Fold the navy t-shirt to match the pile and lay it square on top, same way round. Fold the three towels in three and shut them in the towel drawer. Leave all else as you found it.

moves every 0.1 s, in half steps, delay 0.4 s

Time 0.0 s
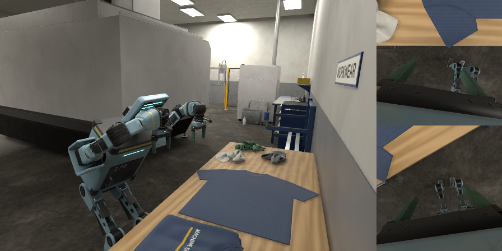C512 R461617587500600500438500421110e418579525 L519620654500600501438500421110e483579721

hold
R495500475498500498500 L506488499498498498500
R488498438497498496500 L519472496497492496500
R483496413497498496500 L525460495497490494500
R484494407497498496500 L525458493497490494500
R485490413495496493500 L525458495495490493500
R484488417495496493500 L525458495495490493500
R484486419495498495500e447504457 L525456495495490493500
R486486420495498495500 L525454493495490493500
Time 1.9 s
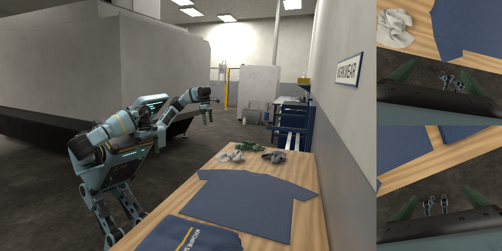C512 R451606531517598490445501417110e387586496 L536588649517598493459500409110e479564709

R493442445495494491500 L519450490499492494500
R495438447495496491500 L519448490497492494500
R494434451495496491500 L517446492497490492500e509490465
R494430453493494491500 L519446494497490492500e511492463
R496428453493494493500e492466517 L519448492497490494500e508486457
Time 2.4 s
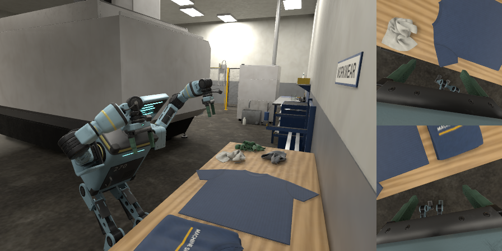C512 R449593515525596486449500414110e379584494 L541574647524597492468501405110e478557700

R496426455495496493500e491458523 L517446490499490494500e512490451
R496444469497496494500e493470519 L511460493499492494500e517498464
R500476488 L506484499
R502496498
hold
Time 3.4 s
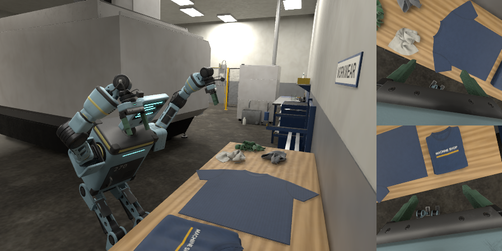C512 R447569499535592483456500410110e375574500 L547555643534594492479500402110e482553685

B551516546
B552516547
B547515543
B538512535
B524508523
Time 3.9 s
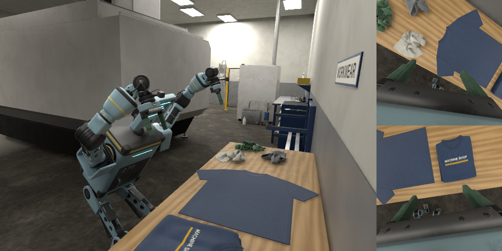C512 R474569500536592486464500407110e397574495 L560555654534594496488500401110e489553688

hold
hold
hold
hold
hold
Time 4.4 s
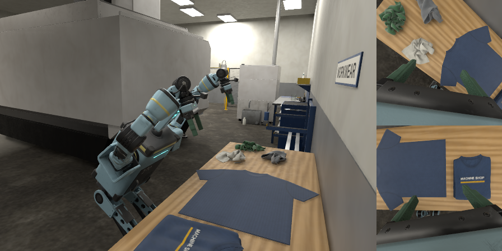C512 R511569507537592491477500403110e439574491 L577556670534594500501500400110e502553695

hold
hold
hold
R500494500 L500494500
R500482502e496482503 L500482502e502488502
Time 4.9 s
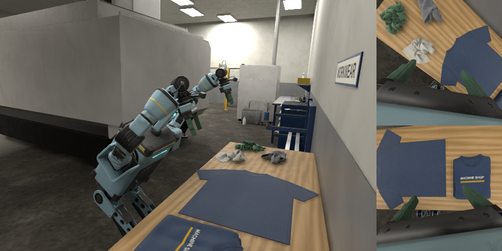C512 R509569506538592491476500403110e439574491 L575555670534594500501500400110e502553696

R498466502e494466503 L496466501e501472506
R496452501e495456505 L496452501e500460500
R498446500e499452510 L498446502e504458488
R500446500e498452512 L500448500500500500500e504458486
R502452500e499456508 L502454498e503462490
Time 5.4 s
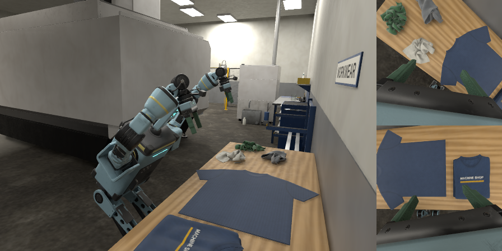C512 R509566507538592491476500403110e439572492 L575552670535594500501500400110e502552695

R500456500e499458506 L502456500e505464493
R500458498e497460506 L502456500e505464495
R502460498e498460504 L502460500e504464497
R502468498e496464499 L502468498e503468506
R504484499e497476496 L504482499e505478511
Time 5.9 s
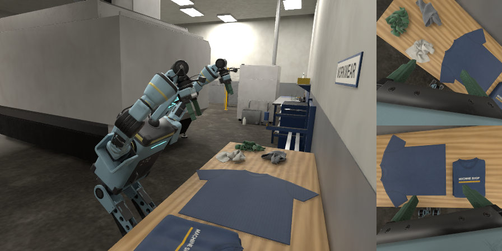C512 R508551507538592491476500403110e438559495 L574538670535594500501500400110e503541693

L504496499
hold
L500500500
hold
hold
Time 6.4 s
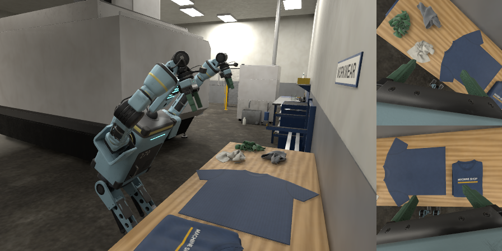C512 R509544507538592491476500403110e438549495 L575530670535594500501500400110e504532693

L500500502
R500500500 L499502504500498502500
L498506512
L497512520500496502500
L496518532499494504500
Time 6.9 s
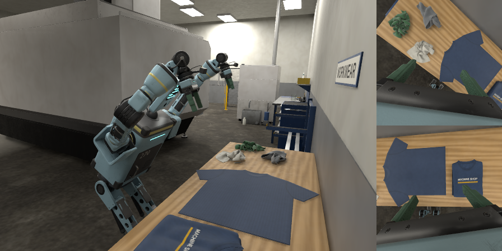C512 R509544507538592491476500403110e438549495 L575530670535594500501500400110e505532694

L495526540499492506500
L494534546497492508500e489512539
L491542551497490510500e488514545
L489550555496490512500e489522551
L487562557496490516500e491530555
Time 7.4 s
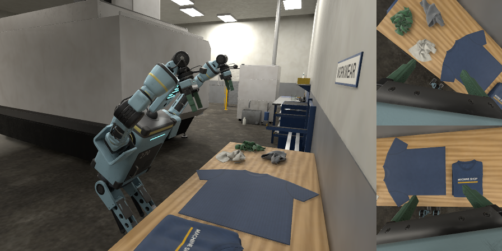C512 R509544506538592491476500403110e438549495 L574533675532595501505500400110e504534697

L484576558494490517500e488536559
L481586554493490519500e488544563
L476598549491492521500e490550563
L471608541491494525500e488558563
L466618530490496527500e494566560
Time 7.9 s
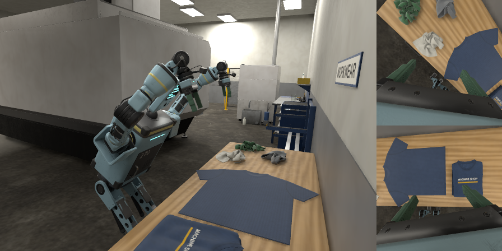C512 R509544506538592491476500403110e438549495 L572548690521598500514497401110e502539711

L460624515488498529500e493574558
L453632502488502531500e495582552
L449632487488506531500e496588546
L445632471488508529500e501594538
L443628458489510527500e506598529
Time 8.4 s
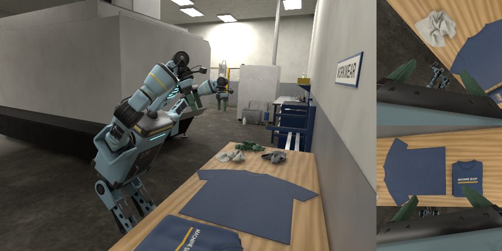C512 R509544507538592491476500403110e438549495 L563577702499600493522493403110e498554728

L448618451491512523500e510592517
L457604446494512515500e513586508
L465588441497512508500e520578499
L474574438500514502500e523572493
L480566439502514498500e528564483
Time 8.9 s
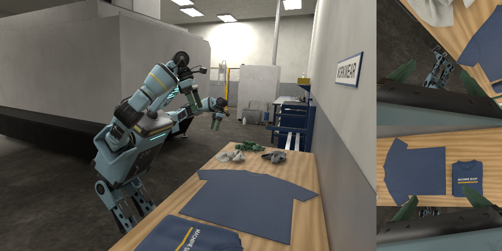C512 R509544507538592491476500403110e438549495 L548613695472594483519488403110e498580740

L486556436503514494500e533552476
L489548432501516492500e534544474
L487538430501518490500e534536472
L485532429502518488500e537530466
L485526429502520486500e539524463
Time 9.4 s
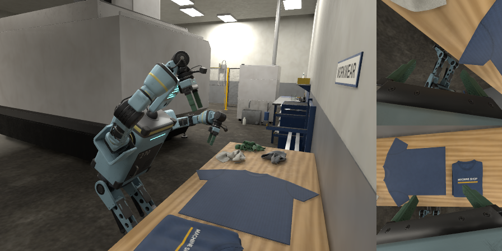C512 R509544507538592491476500403110e438549495 L540636679466593486507488401110e503601739

L486520434502520486500e539516463
L486514436502520484500e537510464
L484510439502520484500e537504460
L483508445500518484500e531500466
L484506450500516484500e529498465
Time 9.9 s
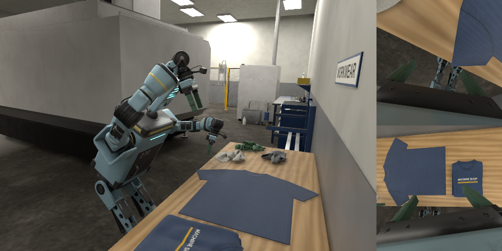C512 R509544507538592491476500403110e438549495 L536645661474596493488490401110e514611730

L486502456502516486500e528494467
L485500462502516486500e526492469
L488500468500514488500e519494474
L489500472499512490500e517492478
L491500479501510490500e515492480
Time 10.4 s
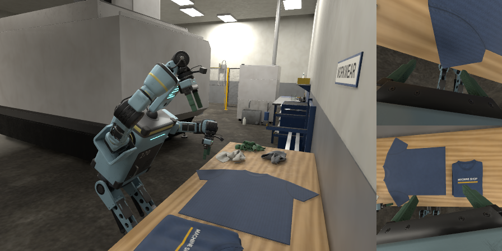C512 R509544507538592491476500403110e438549495 L531648645488599498470494405110e523612720

L492500483501508492500e512492483
L494498487501506494500e509492489
L495500493e505496493
hold
hold
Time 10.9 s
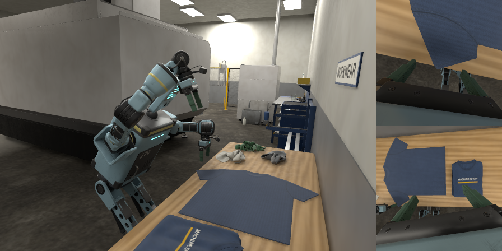C512 R509544507538592491476500403110e438549495 L528648638498600500458499409110e529610713

hold
hold
R496536501501502504495
R491574505503504508491
R490588503503504508500 L500500498
R489586505503504508495
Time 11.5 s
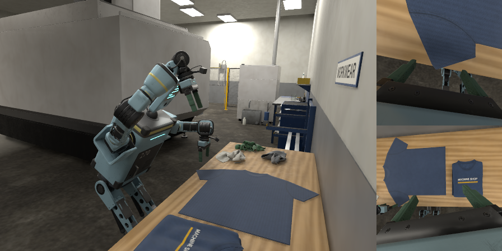C512 R509544507538592491476500403110e438549495 L527648637500600500457500410110e530609711

R489586507505504509500
R489586507505506509496e483538474
R489586505503506510500e483534478
R487586504503504510495e487536478
R487586504505504509500e489540478
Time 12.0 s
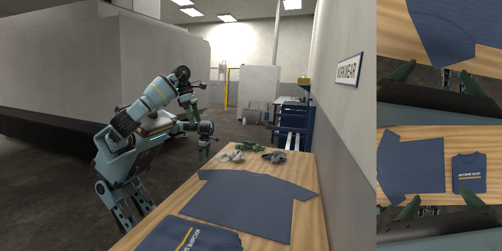C512 R507561507532594492473500404096e435558487 L527648636500600500457500410110e530609711

R489586505505506509496e490536483
R489586505503506510500
R489584505503504510495
R489584505505504509500
R489586505505504509496
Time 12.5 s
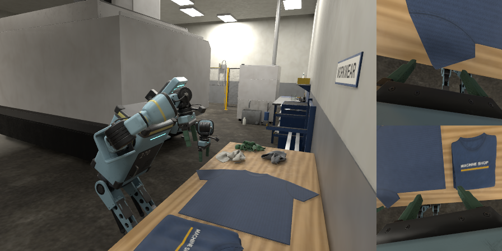C512 R504585509523597493468501405087e432569481 L527648636500600500457500410110e530609711

R487586504503504508500
R487584504503504508495e495528493
R489584505503506508500e495528493
R489586505503506508496e497532494
R489586505503504508500e499530494
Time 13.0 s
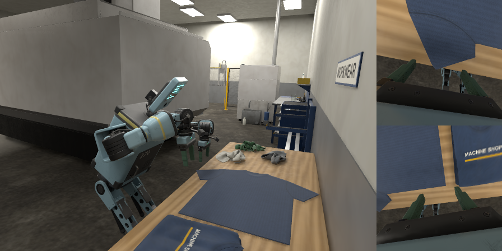C512 R501609510514599496464501407074e430579477 L527648636500600500457500410110e530609711

R489586507503504508495
R489584507503504508500
R489578505503504508500
R494548501
R498516500502502502500
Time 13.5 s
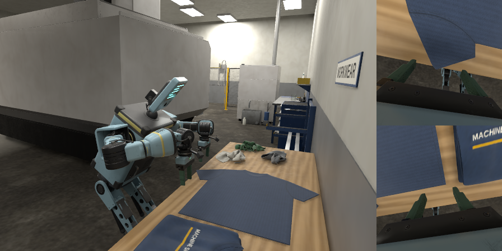C512 R498632511506600498459501409065e428588475 L527648636500600500457500410110e530609711

hold
hold
hold
R500518502500500500496 L494518501500500500486
R500536502500498500493 L486536502500500500473
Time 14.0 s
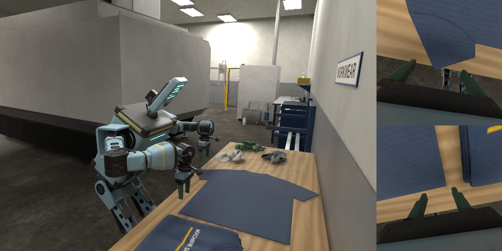C512 R496648512500600500456500410060e429595475 L527648636500600500457500410110e530609711

R500542502 L484542502
R500538502498498498496 L486540502498498498483
R500538502 L486538502
R500534502500498500497 L488534502500498500486
R500532502e502506500 L490532501
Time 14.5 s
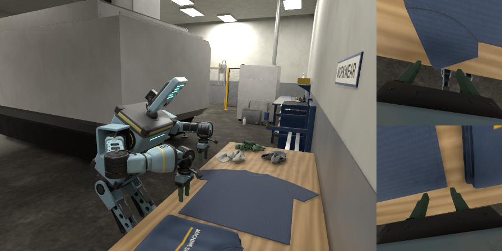C512 R496653513500600500457500410053e429597475 L525653637500600500457500410083e530611711

R500530502500498500496 L492530501500500500487
R500526500 L494528501
R500524500 L496524501
R500524500 L496522499500498500500
R500522500 L498522500
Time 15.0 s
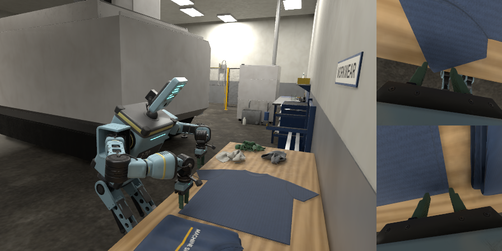C512 R496663513500600500458500409042e430600475 L522663637500600500458500409048e528615713

R500518500 L500520500e498500504
R498518500 L500516500
R498520500 L500514500
R498524500 L500514500
hold
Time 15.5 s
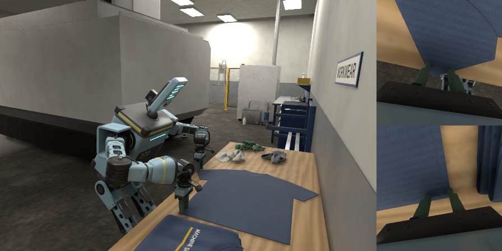C512 R496669513500600500459500409042e430603475 L521669638500600500459500409042e527618713

L502510500
hold
hold
R498518500
R498510500
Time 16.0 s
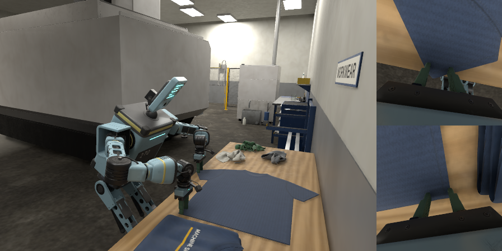C512 R496669513501600499459500409042e430603475 L520671638500600499459499409042e526618714

L502508500
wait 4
R500510502500500502493 L500508498502500500492
R501510504500500502490 L500508498502500500490
R501510504 L502508498500500498492
R499510504502500500490 L502508500500500498490
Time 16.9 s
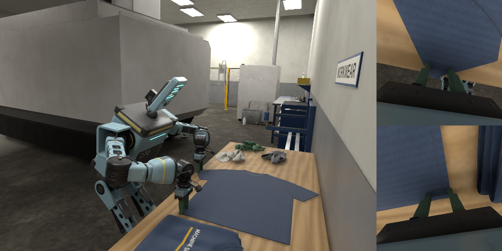C512 R496669513501600499459500409042e430603475 L520671638500600499459499409042e526618714

R501510506502500500490 L500508500
R501510506502500502496 L500508498502500500495
R501510508 L500508498
R501510508500500500493 L500508498502500500494
R501510508
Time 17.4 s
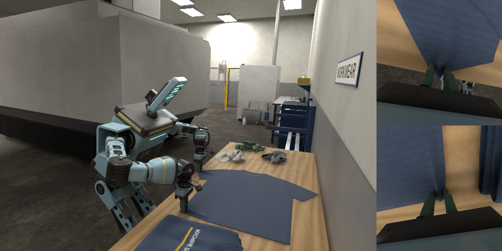C512 R497669514501600499459500409023e431603476 L520671637500600499459499409023e526618714

R501510506502500502494 L500508498502500500494
R501510508502500502494 L499508496500500500494
R503510508
R501510506 L498508498
hold
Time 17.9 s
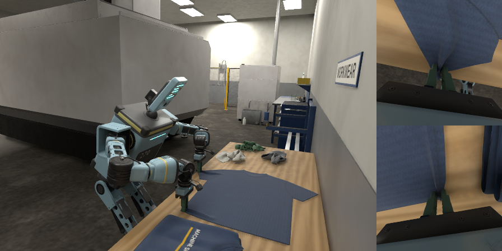C512 R497669515501600499459500409007e432604476 L520671636500600499458499409006e527618713

hold
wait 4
R500500500 L504488499
R502492498 L508468497
R502484496 L511456495
R502478496 L508454497
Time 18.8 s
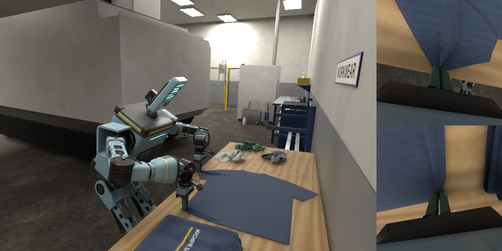C512 R498669516501600499459499409006e433604476 L520671636500600499459499409004e527619712

R502478496 L508452497
R504482497 L508456497
R502488496 L506474499
hold
R500500500
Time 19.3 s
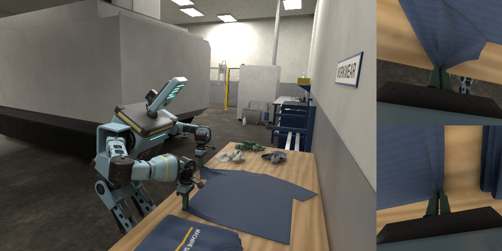C512 R498665516500600500459500409006e433603476 L522661635500600499459499409004e529616711

hold
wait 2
R506490499 L513476494500500498500
R513480496 L528450487
R515476492 L535444482498500498500
R515478492e510484503 L537448483498500498500
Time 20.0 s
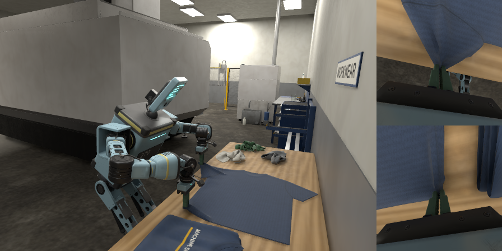C512 R499663515500600500459500409006e433602476 L523657635500600499459499409004e530613710

R517480494 L539452483501500496500e517468480
R521482493 L541456481e516458482
R521484491 L543462479499500496500e512468481
R521486491 L545466478e510472483
R521490491 L549472476499500496500e508464481
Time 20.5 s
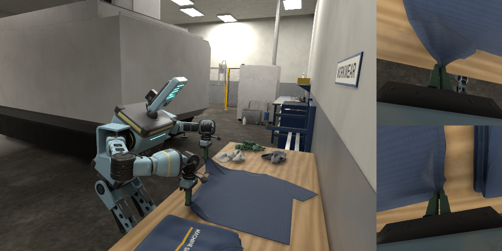C512 R502658514500600500459500409006e435599477 L531644631502600498459500409004e533609706

R524490489 L554474475497500494500
R528490487 L558476473497500494500
R528494487 L560480473497500494500
R532492488 L564480472497500494500
R530492488 L564482470497500494500
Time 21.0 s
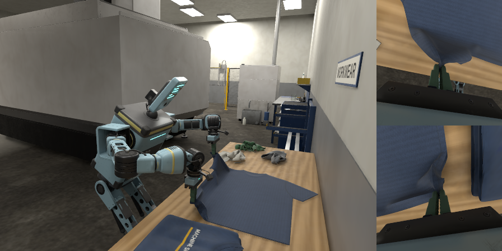C512 R508654511500600500459500409006e438597478 L544635625506600497459500409004e536600700

R530494488 L564488470497500494500
R530498486 L562494472497500494500
R530502486 L564502472497500492500
R528504487 L566508470495500489500
R530506488 L567516468495500489500e506502472
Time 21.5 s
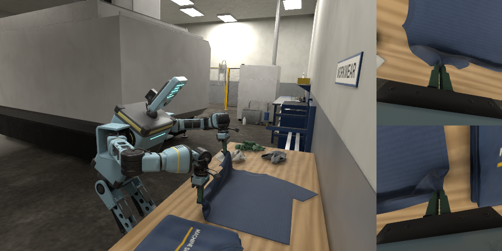C512 R516652508500600500459500409006e444596481 L562630617511599494458500409004e539597692

R530508486 L567524468495500489500e506502470
R528510487 L566528470495500489500
R528512487 L564530472494500487500
R526514489e520500515 L558534473494500487500
R522514489 L551536476495500489500e501524474
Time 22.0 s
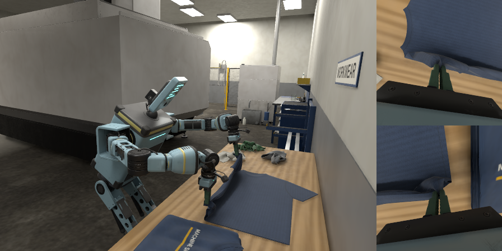C512 R524653504500600500459500409006e449597484 L580632609519598491459500409004e541597683

R519512490 L545536480497500492500
R515516492 L541538481497500492500
R517512494 L539538483495500491500
R515514494 L536540484497500494500
R515516494 L534542486497500494500
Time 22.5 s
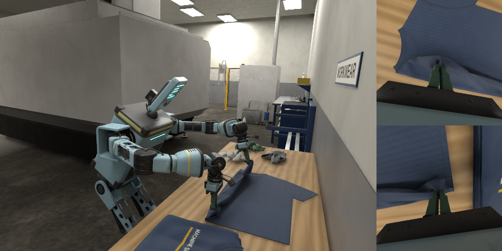C512 R531656501500600500459500409006e455598488 L596641602528595487458500409004e542601674

R513518494 L532544484497500494500
R511516493 L530548488497498494500
R511516495 L526550489497500494500
R508518497 L521550491497500494500
R506518497 L517548492497500494500
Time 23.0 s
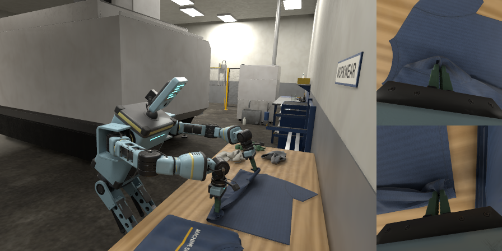C512 R536660499500600500459500409006e459601491 L606652598534593484458500409004e542606668

L511530495
hold
R500500500
hold
hold
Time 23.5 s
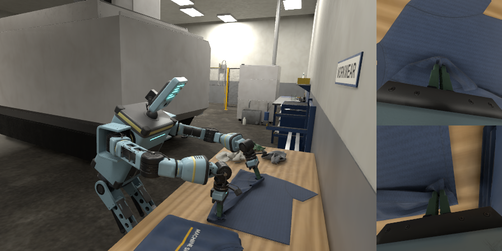C512 R538665498500600500459500409006e461603493 L612665595539590482458500409004e541613663

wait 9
R489486505 L479466509501500504500e505480521
R479472509 L457434519505500509500e507464537
R472466513 L449420524505500511500e507462537
R472470513 L445428523506500513500e504466531
R474474511 L446436525506500513500
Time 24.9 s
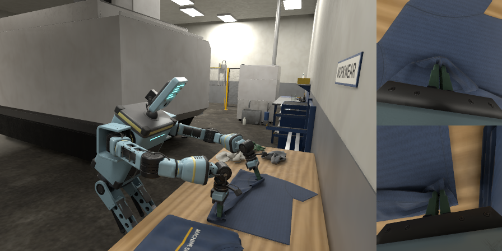C512 R538665498500600500459500409006e461603493 L612665595540590482458500409004e541613663

R474478513 L445444523506500513500
R472486513e482486486 L444454525506500513500
R472490513 L442464527506500513500
R470496514 L438476528504500513500
R466500514 L432482530505500511500
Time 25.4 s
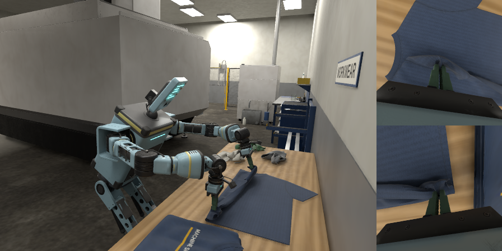C512 R531657501501600500459500409006e455600488 L599647601531594486458500409004e542604672

R464500516 L425486533505500511500e495490540
R461500517 L421488534505500511500
R461500517 L420490538505500511500
R462502515 L423490536505500511500
R466502514 L431492532505500511500
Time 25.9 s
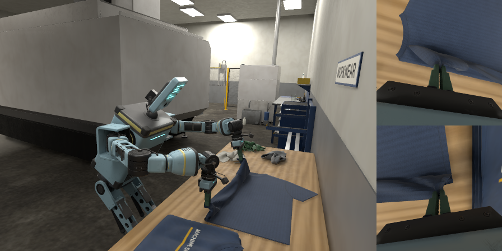C512 R523655505501600500459500409006e449598484 L583638608520597491458500409004e542602681

R472502513 L440494529505500511500
R481502510 L453498520507500511500e496490514
R487500504 L470498512505500509500e497484510
R498500500502500502500 L494500503e500486500
R506502499503500504500 L515504494e503490492
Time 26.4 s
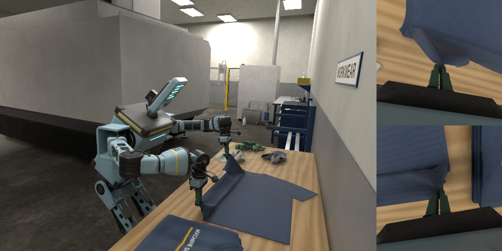C512 R513655509501600500459500409006e442598480 L562635617512599494458500409004e539601691

R513504496503500506500e517496508 L534508484e506496483
R521502493501500506500 L547506478498500498500e508498473
R524504487501500506500 L556512473e508502467
R526506487503500506500 L564516472e509504461
R528504487503500504500 L566516470498500498500e510500457
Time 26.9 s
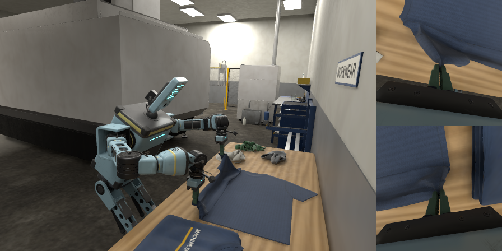C512 R510656510499600501459500409006e440599479 L556635620506600497458500409004e539598693

R528504489501498504500 L566518470499500496500
R524504489501498506500 L560518473499500496500
R519506490501500506500 L554520475499500496500
R515506492503502506500 L545524478499500496500
R513506494503500506500 L539526481499500496500
